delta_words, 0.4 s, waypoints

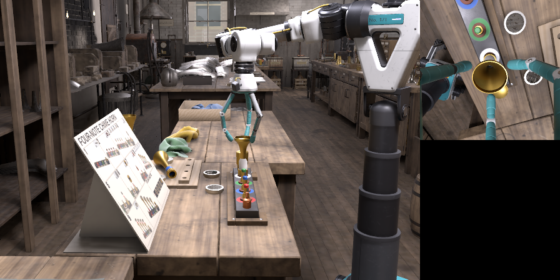R 103 310 1433, 0 100 0, -62 0 78, 64, tips 0 -39 199, 34 18 199, -32 20 199. Base. Camera 471, 0 22 98, 100 1 0

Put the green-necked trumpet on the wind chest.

R right 1 up 18 open 2t500500500i501501500m498499500 B500500500
